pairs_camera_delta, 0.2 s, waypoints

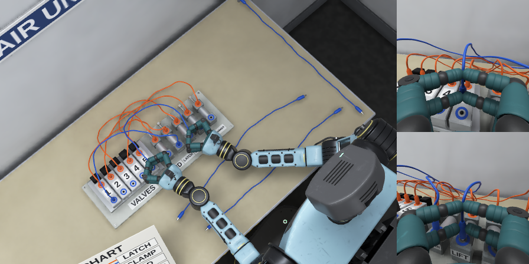R -44 -8 1712, -87 -46 17, 48 -84 26, 0, tips 19 -6 109, 19 7 109, -19 11 108, -19 -12 108. L -172 94 1661, -80 -54 27, 60 -77 22, 0, tips 19 6 109, 19 -6 109, -19 -7 107, -19 6 107. Base. Camera 1703, -4 -33 -94

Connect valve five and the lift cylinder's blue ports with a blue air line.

R: position x=-1 y=+0 z=+3 rotation rx=-0.3 ry=+0.5 rz=-0.1 grip=+9 thumb thumb_x=+0 thumb_y=-8 thumb_z=+0 index index_x=+0 index_y=+7 index_z=+0 middle middle_x=+0 middle_y=+4 middle_z=+1 ring ring_x=+0 ring_y=-3 ring_z=+1 | L: position x=+0 y=+0 z=+0 thumb thumb_x=+0 thumb_y=-4 thumb_z=-2 index index_x=+0 index_y=+5 index_z=-3 middle middle_x=+0 middle_y=+1 middle_z=-1 ring ring_x=+0 ring_y=-2 ring_z=-1 | base forward=+0 left=+0 turn_left=+0.0
